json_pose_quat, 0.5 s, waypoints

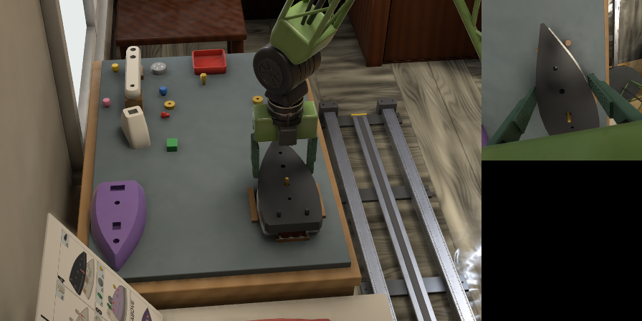R 691 32 61, 0 0 -100, -65 -76 0, 92. Base. Camera -36 906 1054, 53 -55 -65, -72 -69 0
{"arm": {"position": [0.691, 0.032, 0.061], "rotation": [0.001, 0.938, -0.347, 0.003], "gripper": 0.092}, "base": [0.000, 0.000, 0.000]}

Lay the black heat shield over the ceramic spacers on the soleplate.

{"arm": {"position": [0.690, 0.033, 0.049], "rotation": [0.001, 0.938, -0.347, 0.002], "gripper": 0.084}}
